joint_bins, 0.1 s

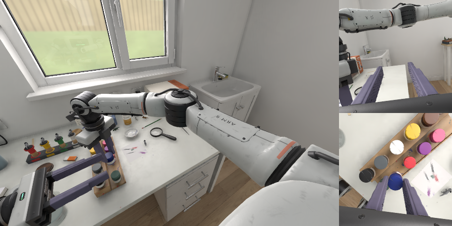R joints 88 3 -93 51 -90 86 12, 579 -32 127, 1 0 -100, 58 -82 0, 35. L joints 34 41 -45 102 -45 49 -80, 430 -10 252, 0 -100 0, -100 0 0, 60. Torso joints 333. Base. Head -35 34. Camera 143 -50 581, 68 -47 -56, -57 -82 0

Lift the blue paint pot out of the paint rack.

133 136 130 145 131 134 173 49 128 128 128 128 128 128 128 121 128 128 128 128 128 128
